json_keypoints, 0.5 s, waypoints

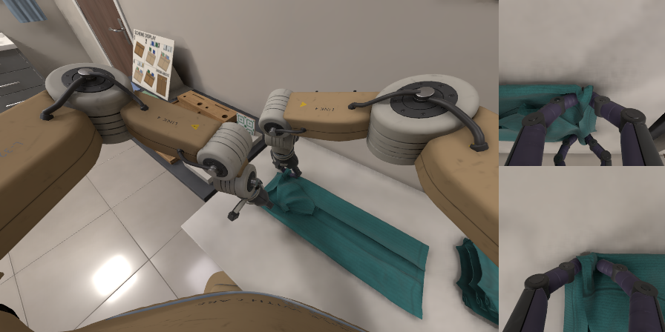R 497 -94 17, 28 -21 -94, -57 -82 2, 16, tips 0 -6 147, 0 26 146. L 370 -11 18, 32 -26 -91, 57 82 -3, 7, tips 0 12 147, 0 -11 147. Base. Head 5 49. Camera 105 7 494, 65 5 -76, 8 -100 0
{"right": {"points": [462.6, -69.0, 129.4, 506.7, -79.8, 16.9, 486.4, -109.2, 17.4], "thumb": [0.0, -5.9, 146.6], "index": [0.0, 26.5, 145.5]}, "left": {"points": [331.5, 19.7, 126.9, 378.0, 0.0, 17.2, 362.9, -22.0, 18.0], "thumb": [0.0, 12.4, 146.9], "index": [0.0, -11.0, 146.7]}, "base": [0.0, 0.0, 0.000], "head": [0.081, 0.862]}

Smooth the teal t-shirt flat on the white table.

{"right": {"points": [463.4, -71.5, 125.7, 502.4, -88.2, 13.0, 491.0, -104.7, 13.3], "thumb": [0.0, 21.5, 129.4], "index": [0.0, -12.6, 128.9]}, "left": {"points": [331.4, 19.0, 122.9, 375.5, -3.1, 13.0, 364.2, -19.5, 13.6], "thumb": [0.0, -15.0, 130.9], "index": [0.0, 25.5, 122.9]}}
